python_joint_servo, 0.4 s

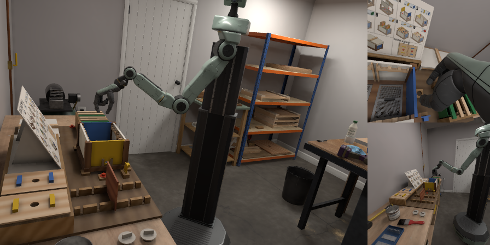R joints 63 26 96 2 -85 14, 405 -564 238, 16 6 -99, 29 -96 -1, 18, tips 19 30 149, 20 81 150, 8 53 90, -13 48 79. Torso joints 826. Base. Camera 1653 257 679, -92 -25 -29, -31 94 15
arm.servo_j([1.104, 0.452, 1.684, 0.029, -1.479, 0.237])
arm.gripper.move(0.018)
arm.move_thumb(0.019, 0.030, 0.149)
arm.move_index(0.020, 0.081, 0.150)
arm.move_middle(0.008, 0.053, 0.090)
arm.move_ring(-0.013, 0.048, 0.079)
torso.move(0.826)
base.move(0.000, 0.000, 0.000)

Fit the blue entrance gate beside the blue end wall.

arm.servo_j([1.111, 0.388, 1.783, -0.076, -1.485, 0.518])
arm.move_middle(0.008, 0.052, 0.089)
arm.move_ring(-0.013, 0.048, 0.080)
